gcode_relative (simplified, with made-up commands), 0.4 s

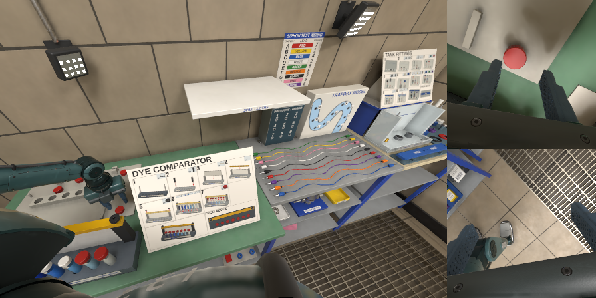R 201 -368 864, 33 1 -94, -2 -100 -1, 110. L 344 514 868, 4 5 -100, 71 -71 0, 46. Base. Head 15 40. Camera 112 22 1439, 74 20 -64, 26 -97 0

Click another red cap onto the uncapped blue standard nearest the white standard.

T2 G91 G1 X-0.8 Y1.9 Z-6.7 A0.2 B0.0 C0.4 S45.9
